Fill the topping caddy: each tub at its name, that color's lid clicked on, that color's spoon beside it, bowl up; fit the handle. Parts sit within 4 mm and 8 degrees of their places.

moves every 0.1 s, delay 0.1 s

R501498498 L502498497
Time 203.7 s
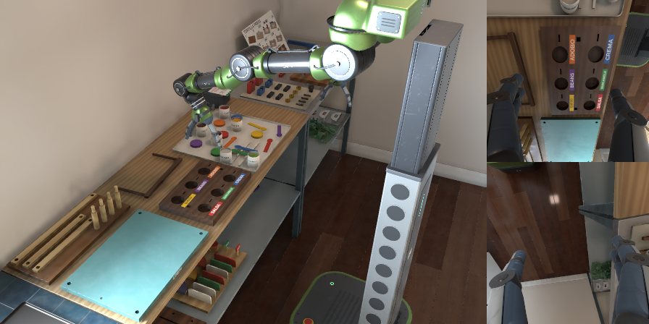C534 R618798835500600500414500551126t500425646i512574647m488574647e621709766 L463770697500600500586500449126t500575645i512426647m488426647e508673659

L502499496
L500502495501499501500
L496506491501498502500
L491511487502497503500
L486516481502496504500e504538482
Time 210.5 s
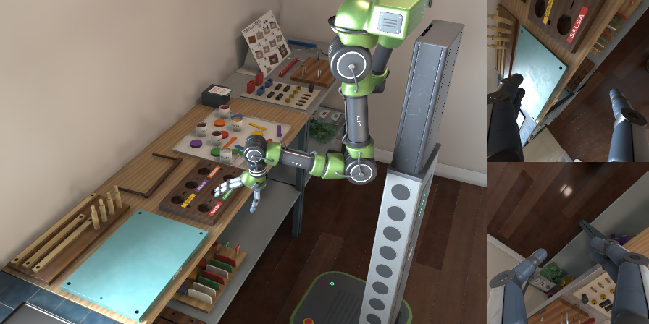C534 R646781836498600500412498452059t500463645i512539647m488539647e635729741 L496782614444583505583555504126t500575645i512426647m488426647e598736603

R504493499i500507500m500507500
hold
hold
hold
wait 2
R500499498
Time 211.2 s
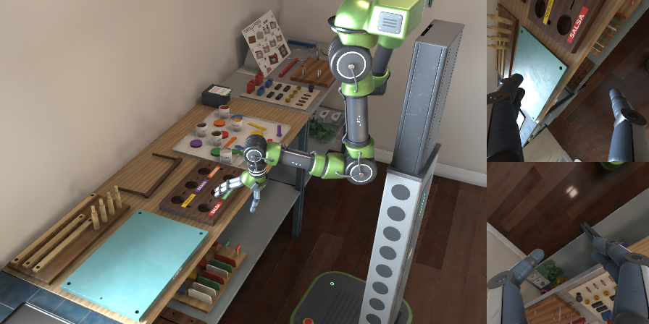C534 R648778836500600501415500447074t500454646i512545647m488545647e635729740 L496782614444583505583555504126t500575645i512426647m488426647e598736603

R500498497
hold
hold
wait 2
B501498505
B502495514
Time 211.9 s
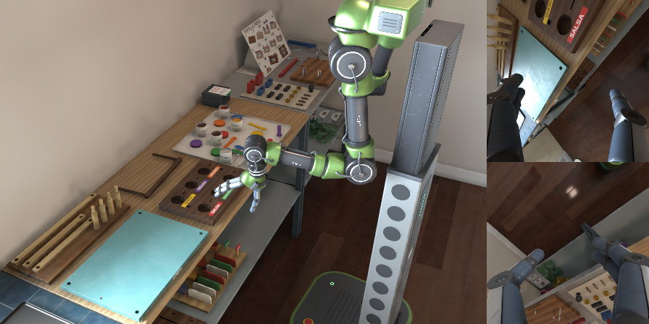C534 R647778836500600501415500447074t500454646i512545647m488545647e635729740 L496782614444583505583555505126t500575645i512426647m488426647e598736603

B503491524
B505488533
B507485543
B508482552
R500500500 B509479559
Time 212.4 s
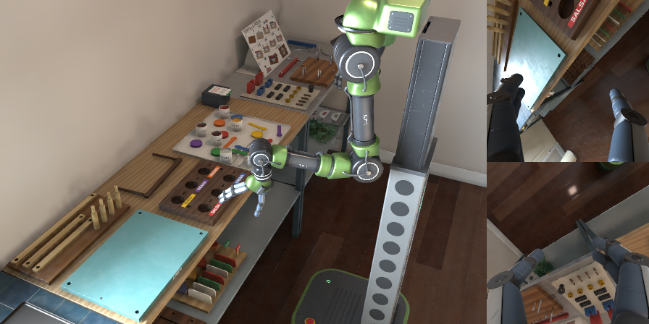C534 R625778843500600501422500437074t500454646i512545647m488545647e626729745 L501782605444583499582555514126t500575645i512426647m488426647e602736605

B510476565
B511474571
B512473576
B513473579
B514472581
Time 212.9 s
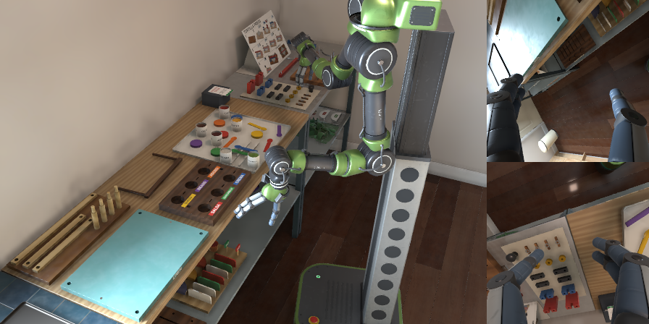C534 R574778851500600500441500420074t500454646i512545647m488545647e601729757 L515782590446583485576555535126t500575645i512426647m488426647e613736615

B514471582
B514471582
B513472580
B512473577
B511474573
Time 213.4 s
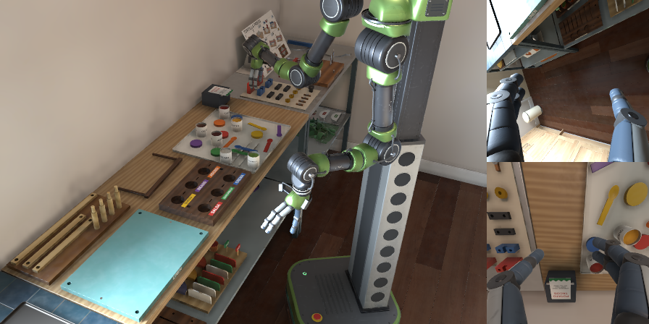C534 R514778843500600500467500405074t500454646i512545647m488545647e568729761 L536782576453583469562555556126t500575645i512426647m488426647e622736629

B511476567
B510479561
B509481554
B507484546
B505487537
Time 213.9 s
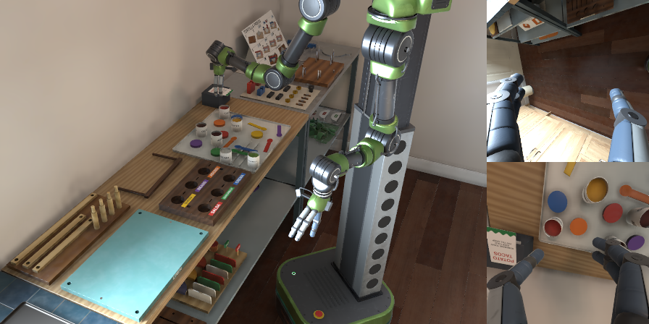C534 R471778825500600500490500401074t500454646i512545647m488545647e541729757 L554782570462583459547555568126t500575645i512426647m488426647e625736642

B504490527
B502493518
hold
hold
hold
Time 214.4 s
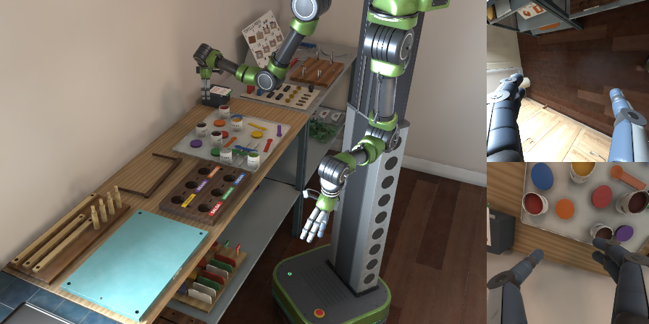C534 R459778818500600500497500400074t500454646i512545647m488545647e532729754 L560782569465583457542555572126t500575645i512426647m488426647e626736648

hold
hold
hold
hold
hold
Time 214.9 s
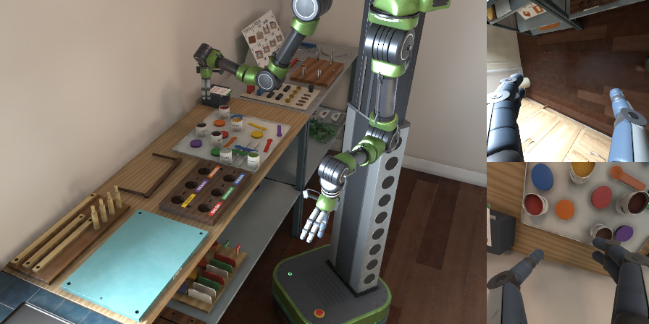C534 R459778818500600500497500400074t500454646i512545647m488545647e532729754 L560782569465583457542555572126t500575645i512426647m488426647e626736648

hold
hold
R499504490500498500500
R495511480500495500500
R491521464500488500500
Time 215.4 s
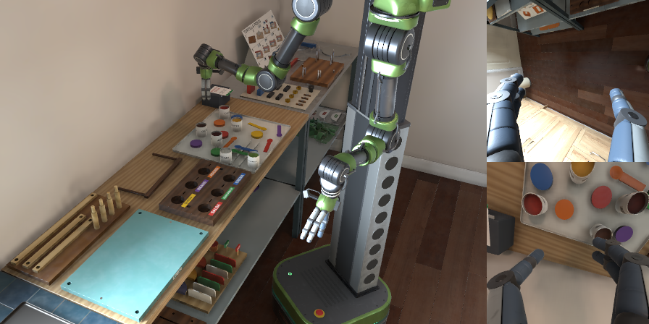C534 R459779816499600500498500400074t500454646i512545647m488545647e532729754 L560782569465583457542555572126t500575645i512426647m488426647e626736648

R488528452500481500500
R487534446500477500500
R488535449500478500500
R492532463500485500500
R496526478
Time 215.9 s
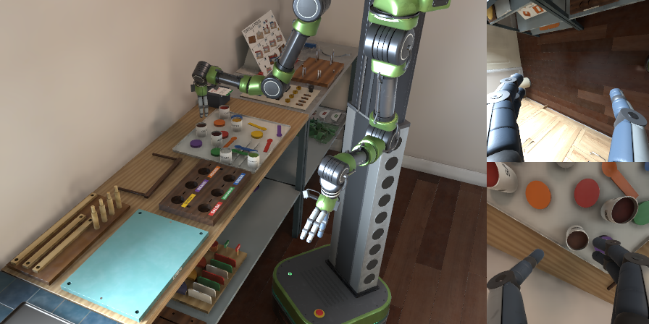C534 R453792796500600501526500403074t500454646i512545647m488545647e537733746 L560782569465583457542555572126t500575645i512426647m488426647e626736648

R498516491499497501500
hold
hold
R502499500500500500500
hold
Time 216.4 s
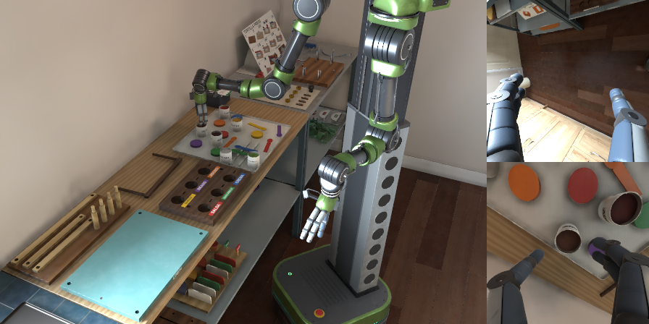C534 R452798792500600500530500405074t500454646i512545647m488545647e538733744 L560782569465583457542555572126t500575645i512426647m488426647e626736648

hold
R501499500
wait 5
R501509499
R502518499
R502524499
R501523500t500504500i500496500m500496500
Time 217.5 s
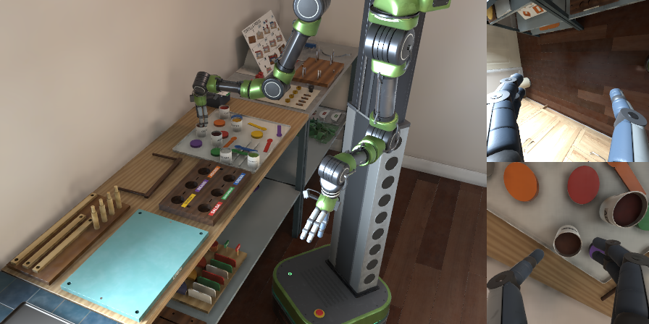C534 R452802792500600500530500405074t500454646i512545647m488545647e537733744 L560782569465583457542555572126t500575645i512426647m488426647e626736648

R501520500t500505500i500495500m500495500
R502516499
R502509499t500505500i500495500m500495500
Rt500505500i500495500m500495500
Rt500505500i500495500m500495500
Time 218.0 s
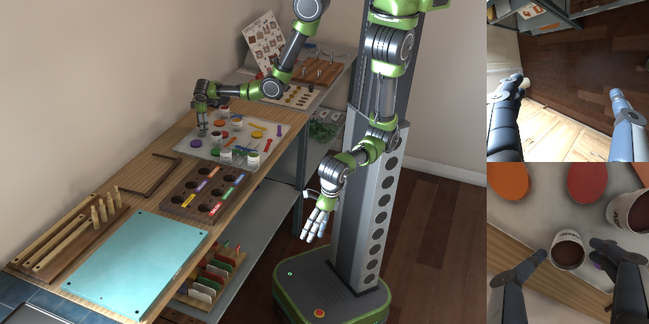C534 R453810792500600500530500405062t500460646i512539647m488539647e536732745 L560782569465583457542555572126t500575645i512426647m488426647e626736648

R501499500t500505500i500495500m500495500
Rt500505500i500495500m500495500
Rt500505500i500495500m500495500
Rt500505500i500495500m500495500
Rt500505500i500495500m500495500
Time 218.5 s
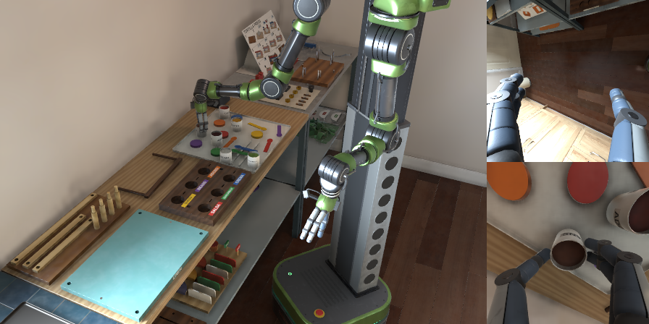C534 R453810792500600500530500405047t500468646i512531647m488532647e536732745 L560782569465583457542555572126t500575645i512426647m488426647e626736648

Rt500501500i500498500m500499500
Rt500505499i500497499m500497499
Rt500509497i500494498m500493498
Rt500513497i500491498m500491498
Rt500511497
Rm500490498
Ri500491498
R501498500
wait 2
R501490500
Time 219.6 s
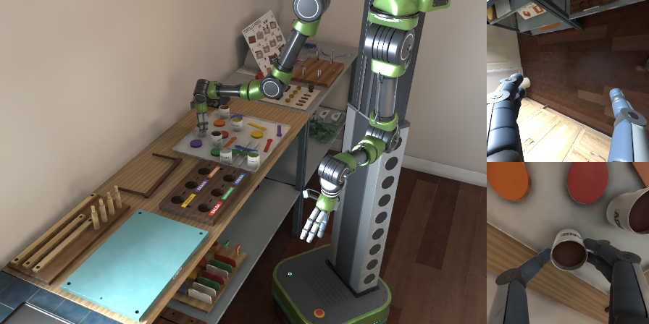C534 R453810792500600500530500405045t500469645i512531646m488531647e536732745 L560782569465583457542555572126t500575645i512426647m488426647e626736648

R501482500
R501479500
R501481498
R501484492
R501486483500498500500
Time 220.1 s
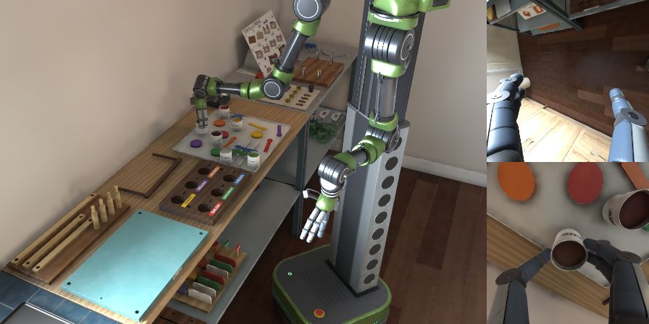C534 R452804792500600500530500405045t500469645i512531646m488531647e537733744 L560782569465583457542555572126t500575645i512426647m488426647e626736648

R500488467500495500500
R499490452500491500500
R499492439500486500500
R499494433500482500500
R499496431500479500500
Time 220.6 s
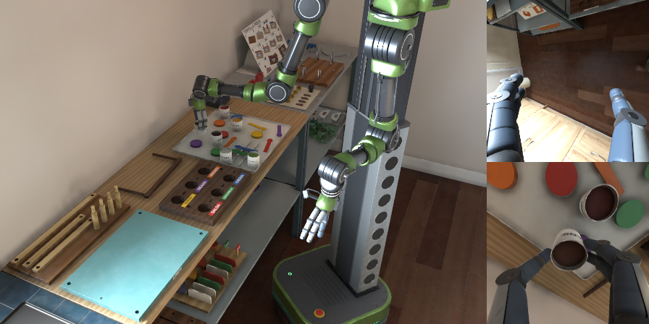C534 R452799777500600500539500408045t500469645i512531646m488531647e542735739 L560782569465583457542555572126t500575645i512426647m488426647e626736648

R499497431500478500500
R499496431499478500500
R499496430499478500500
R498496430499479500500
R499497430499479500500
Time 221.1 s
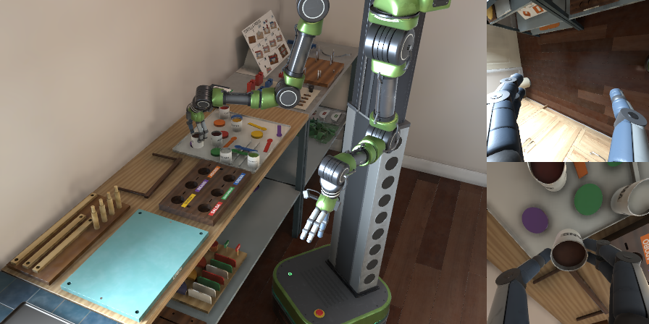C534 R451798743500600501569500428045t500469645i512531646m488531647e550737732 L560782569465583457542555572126t500575645i512426647m488426647e626736648

R498496431499479500500
R499496431499478499500
R498496431499478499500
R498496430499479500500
R498497431499480500500
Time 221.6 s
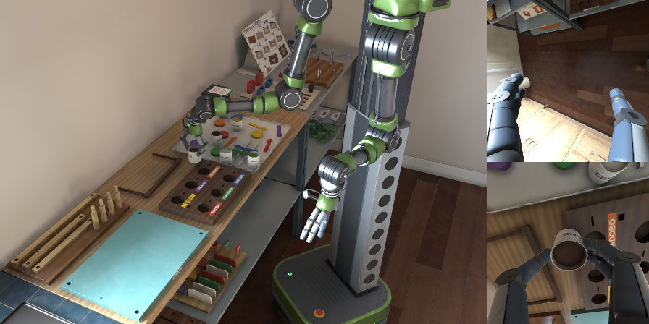C534 R450797713501600501589500454045t500469645i512531646m488531647e548736727 L560782569465583457542555572126t500575645i512426647m488426647e626736648

R499498432499481500500
R499500438499485500500
R500504447499490500500
R500509464499495500500
R500512480
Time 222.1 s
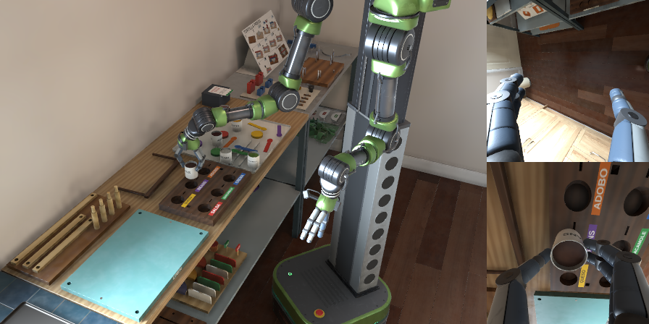C534 R449797685501600501597499476045t500469645i512531646m488531647e542734720 L560782569465583457542555572126t500575645i512426647m488426647e626736648

R500509492
hold
hold
hold
hold
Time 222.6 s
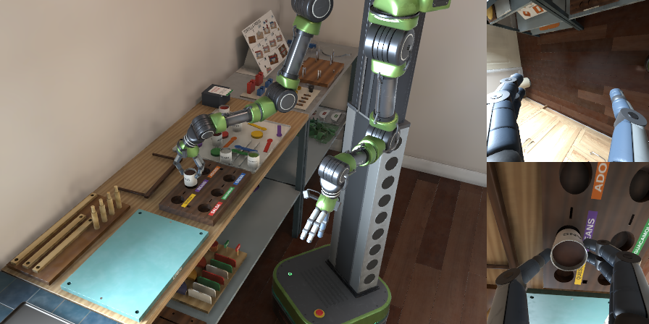C534 R449800682501600500597499477045t500469645i512531646m488531647e541734719 L560782569465583457542555572126t500575645i512426647m488426647e626736648

R501499501
hold
R501500502
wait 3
R501502501
R502505502
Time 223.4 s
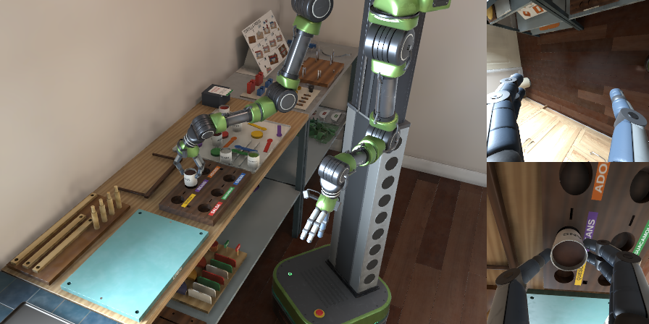C534 R449801682501600500597499477045t500469645i512531646m488531647e541734719 L560782569465583457542555572126t500575645i512426647m488426647e626736648

R502508502
R501509502
R501510501
R500512501
R501513501500499500500
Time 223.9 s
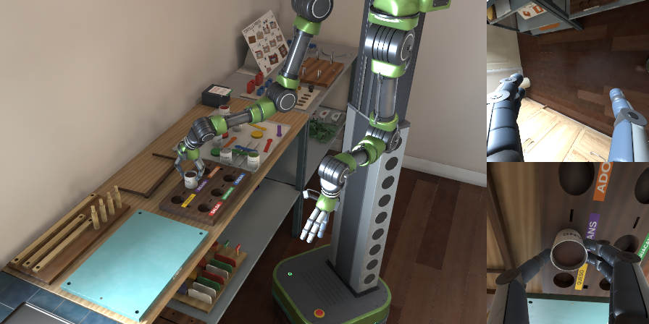C534 R449804683501600500597499477045t500469645i512531646m488531647e541734719 L560782569465583457542555572126t500575645i512426647m488426647e626736648

R501512501
hold
R501503501
hold
R501499500
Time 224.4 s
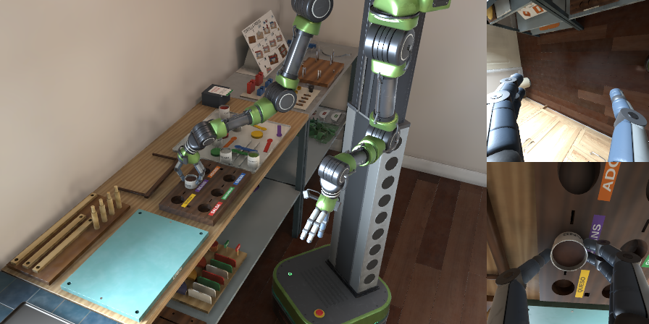C534 R449809683501600500597499477045t500469645i512531646m488531647e540733718 L560782569465583457542555572126t500575645i512426647m488426647e626736648

hold
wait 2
Rt500505499i500495499m500495499
Rt500499500i500499500m500499500
Rt500499500i500502500m500502500
Rt500498500i500503500m500503500
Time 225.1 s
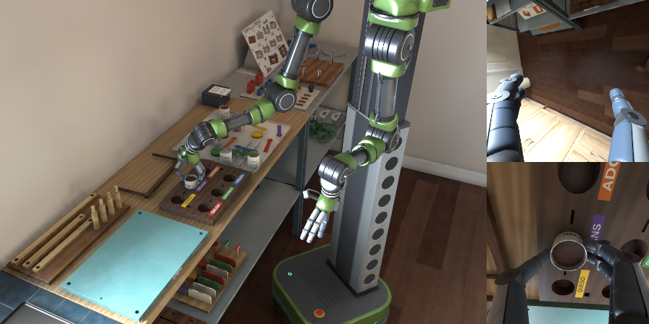C534 R449809683501600500597499477047t500468645i512531647m488531647e540733718 L560782569465583457542555572126t500575645i512426647m488426647e626736648

Rt500497500i500504500m500504500
Rt500495500i500505500m500505500
R501500501m500503500
Ri500502500
hold
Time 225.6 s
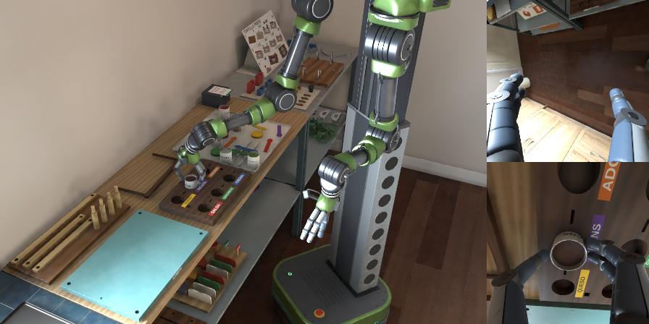C534 R449809683501600500597499477057t500463645i512536647m488536647e540733718 L560782569465583457542555572126t500575645i512426647m488426647e626736648

hold
R501495500t500495500i500504500m500505500
R501487500
R501481500i500504500m500504500
R501481501
R503483504500501500500
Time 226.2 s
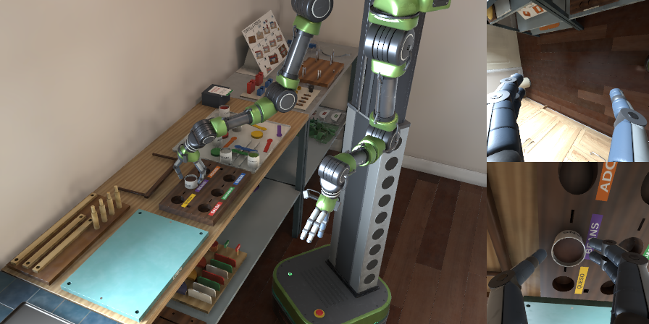C534 R449806683501600500597499477065t500458645i512540647m488541647e541734719 L560782569465583457542555572126t500575645i512426647m488426647e626736648

R506485509500502500500
R513486520500507500500
R522488534500515500500
R531489548500523500500
R538491557500529500500
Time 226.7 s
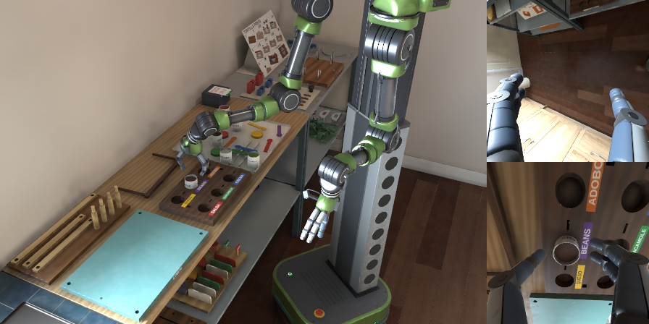C534 R454799691501600500594499466066t500458645i512541647m488541647e549736724 L560782569465583457542555572126t500575645i512426647m488426647e626736648

R541492562500532500500
R542493564501534500500
R541493564501534500500
R541494564501534500500
R538496559501530500500
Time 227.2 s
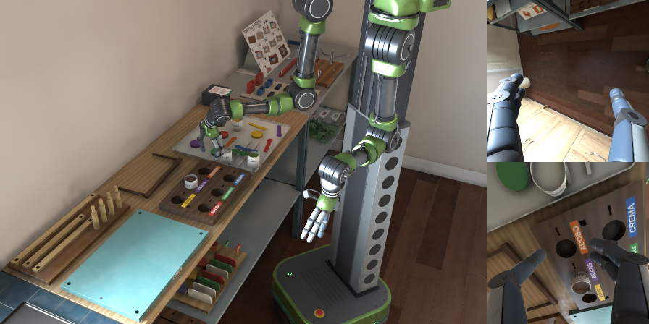C534 R472795718500600499567499426066t500458645i512541647m488541647e567738733 L560782569465583457542555572126t500575645i512426647m488426647e626736648

R534500552501523500500
R526505539501515500500
R517511524
R508511511
R503508504
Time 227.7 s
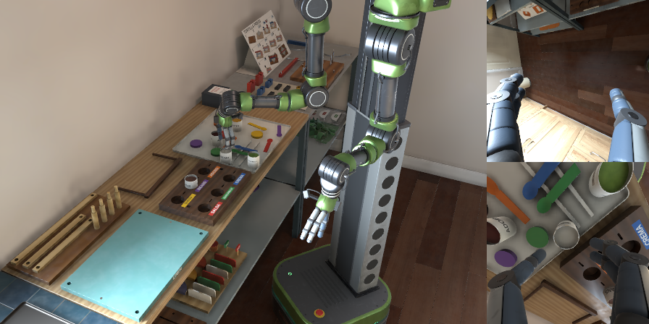C534 R483797736499600499545500411066t500458645i512541647m488541647e577738734 L560782569465583457542555572126t500575645i512426647m488426647e626736648

hold
hold
hold
hold
R501509500
R501519499
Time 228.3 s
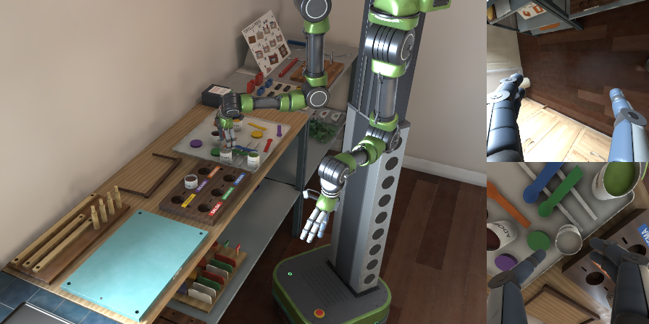C534 R483799736500600500545500411066t500458645i512541647m488541647e577738734 L560782569465583457542555572126t500575645i512426647m488426647e626736648

R501525499
R500525500t500504500i500496500m500496500
R500521500t500505500i500495500m500495500
R501516500t500505500i500495500m500495500
R502509500t500505500i500495500m500495500
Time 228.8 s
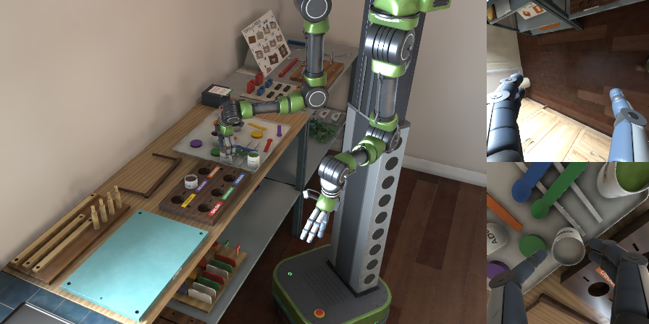C534 R483809736500600500545500411059t500461645i512537647m488538647e575738734 L560782569465583457542555572126t500575645i512426647m488426647e626736648

Rt500505500i500495500m500495500
Rt500505500i500495500m500495500
R501500501t500505500i500495500m500495500
Rt500505500i500495500m500495500
Rt500500501i500499500m500499500
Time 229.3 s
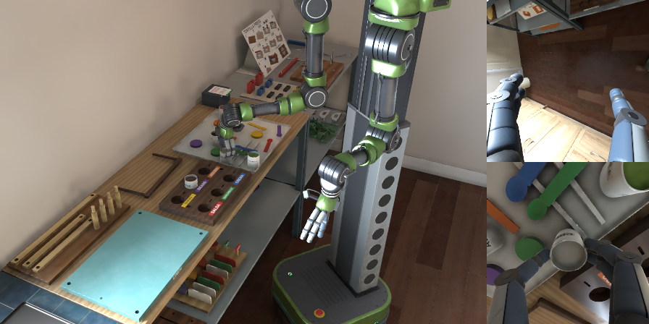C534 R483810736500600500545500411047t500467645i512532647m488532647e575738734 L560782569465583457542555572126t500575645i512426647m488426647e626736648

Rt500504499i500497499m500497499
Rt500509498i500494499m500494499
Rt500512497i500492498m500491498
R501498500
R501491500i500491498m500491498
R501484500
R501481500
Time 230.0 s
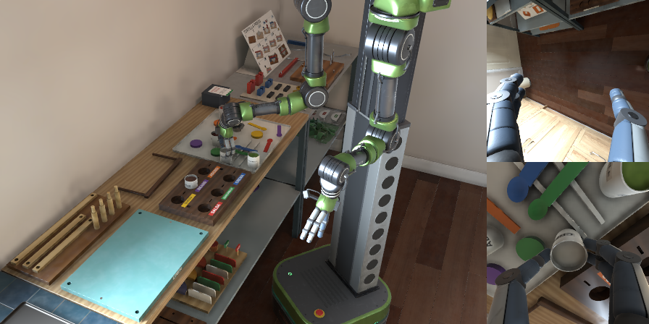C534 R483809736500600500545500411045t500469645i512531646m488531646e575738734 L560782569465583457542555572126t500575645i512426647m488426647e626736648

R501482500
R501484496500498500500
R501486489500495500500
R503487475500486500500
R505488462500475499500
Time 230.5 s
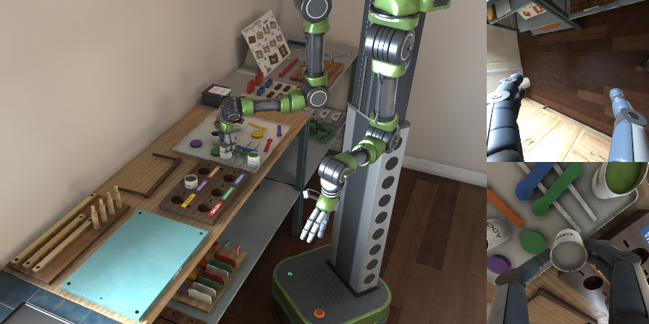C534 R484801732500600500550500414045t500469645i512531646m488531646e577738735 L560782569465583457542555572126t500575645i512426647m488426647e626736648

R506488449500465499500
R507490442500459499500
R507492438499457500500
R507494438498457500500
R506498444498463500500
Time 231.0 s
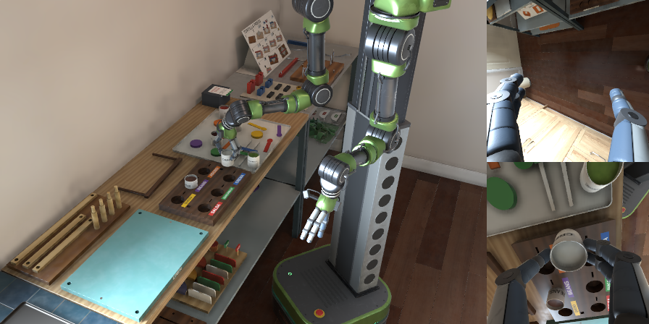C534 R486798708501600501590500456045t500469645i512531646m488531646e579737739 L560782569465583457542555572126t500575645i512426647m488426647e626736648

R505502453499472500500
R504507469499483500500
R502511483
R502509494
hold
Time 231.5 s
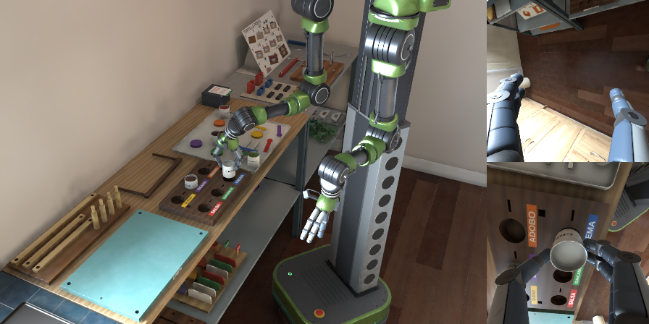C534 R488800694501600500598499481045t500469645i512531646m488531646e576738739 L560782569465583457542555572126t500575645i512426647m488426647e626736648

hold
hold
hold
R501502501
R501506501499500500500
R501508501
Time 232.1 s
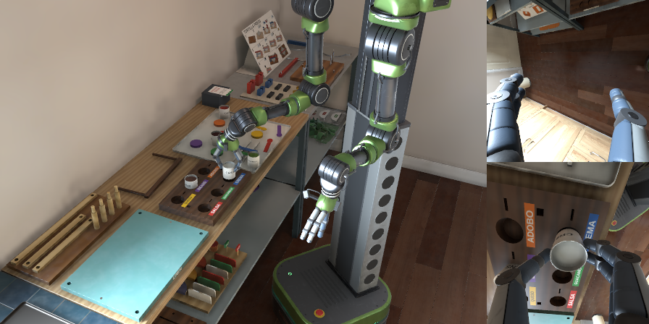C534 R488801694501600500598499481045t500469645i512531646m488531646e576738739 L560782569465583457542555572126t500575645i512426647m488426647e626736648

R501509501
R501510501
R501512501
R501513501
R501512500500500501500
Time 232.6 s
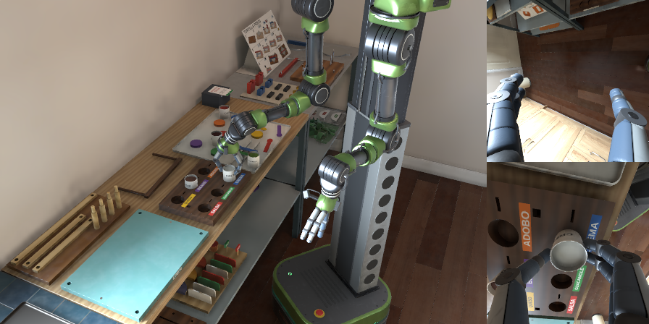C534 R488806694501600499598499481045t500469645i512531646m488531646e576738739 L560782569465583457542555572126t500575645i512426647m488426647e626736648

hold
R501503500
hold
hold
hold
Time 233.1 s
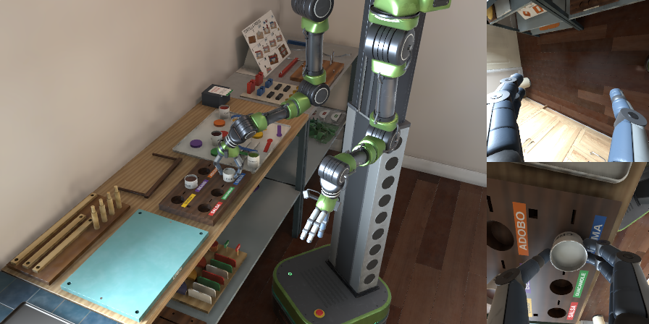C534 R488809694500600499598499481045t500469645i512531646m488531646e576738739 L560782569465583457542555572126t500575645i512426647m488426647e626736648

Rt500505499i500495499m500495499
Rt500500501i500499500m500499500
Rt500498500i500502500m500502500
Rt500498500i500503500m500503500
Rt500497499i500504500m500504500
Rt500496500i500504500m500505500
hold
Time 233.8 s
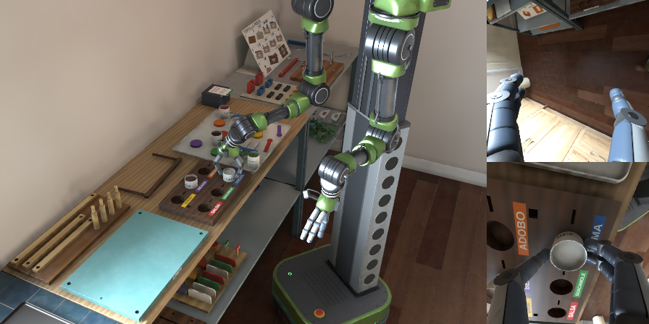C534 R488809694500600499598500481051t500466645i512533646m488533647e576738739 L560782569465583457542555572126t500575645i512426647m488426647e626736648

Rm500502500
hold
Rt500499500i500501500
R501495501t500495500i500505500m500504500
R501486501
R501481501m500504500
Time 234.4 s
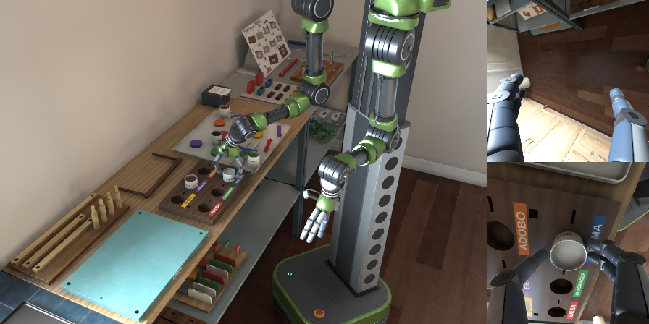C534 R488808694500600499598499481061t500460645i512538646m488538647e576738739 L560782569465583457542555572126t500575645i512426647m488426647e626736648

R501480500
R504483504500503500500
R509484512500507500500
R519485525500516500500
R531485540500527500500
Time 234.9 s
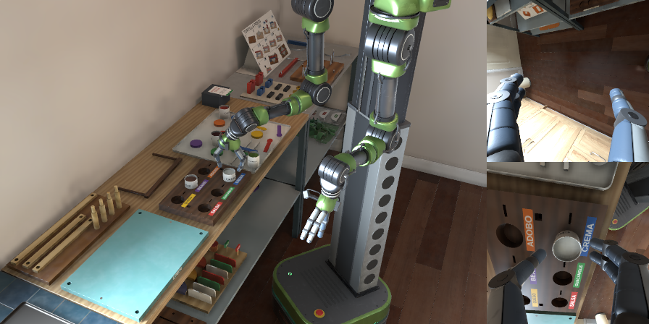C534 R490800697500600499597500476066t500458645i512541646m488541647e578737740 L560782569465583457542555572126t500575645i512426647m488426647e626736648

R541487552501537500500
R547488559501544500500
R546491559501543500500
R541496553501537500500
R531503541501526499500
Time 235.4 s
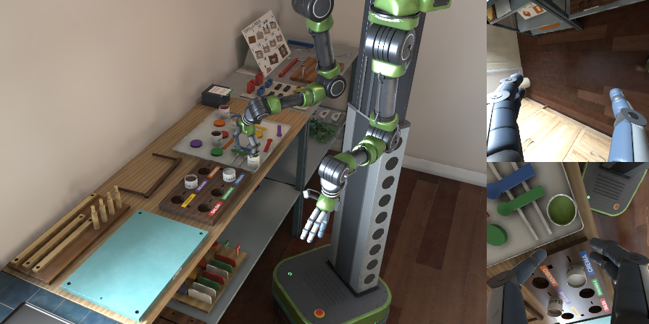C534 R507795720500600499569500428066t500458645i512541646m488541647e593733748 L560782569465583457542555572126t500575645i512426647m488426647e626736648

R519509525501514499500
R509511512
R504508505501501500500
hold
hold
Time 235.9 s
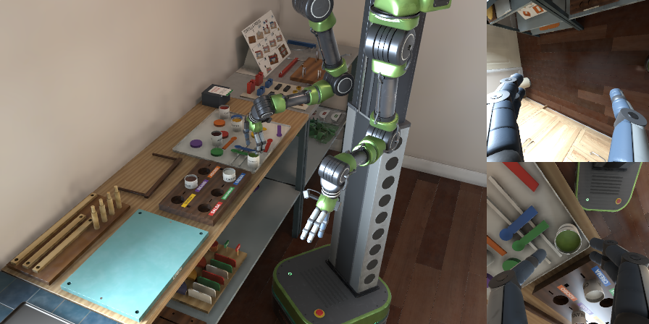C534 R514799728500600500555500417066t500458645i512541646m488541647e602730748 L560782569465583457542555572126t500575645i512426647m488426647e626736648

hold
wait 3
R499500499
hold
hold
hold
